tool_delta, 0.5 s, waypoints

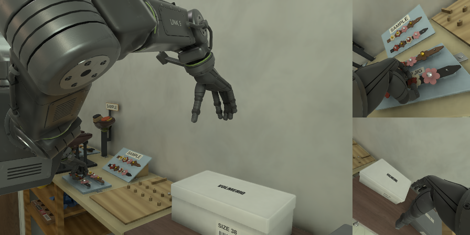R 78 76 614, 0 100 0, 73 0 68, 81, tips 13 -10 103, 18 89 104, 3 90 105, -11 90 102, -24 88 86. L -444 465 1222, 9 99 -6, -51 0 -86, 7, tips 15 -25 91, 15 -52 91, 6 -37 57, -8 -35 50, -18 -34 46. Base. Camera 494, 0 13 99, 100 -2 0

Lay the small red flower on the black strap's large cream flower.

R500500500500500500500 L500500501500500500496t500498499i500503498m500500498r499499498l500499498 B500500500
